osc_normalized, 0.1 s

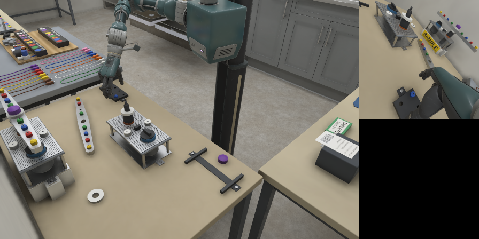R 454 -107 855, -1 0 -100, 74 68 -1, 96, tips 16 -11 123, 23 106 124, 6 105 126, -10 40 66, -22 39 59. Base. Camera 666 937 1458, -36 -71 -60, -89 46 -1

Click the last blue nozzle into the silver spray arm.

[0.000, 0.000, 0.000, 0.000, 0.000, 0.000, -1.00, -0.001, 0.009, 0.005, 0.000, -0.007, 0.003, 0.000, 0.000, 0.000, 0.000, 0.000, 0.000, 0.000, 0.000, 0.000, 0.000, 0.000, 0.000]
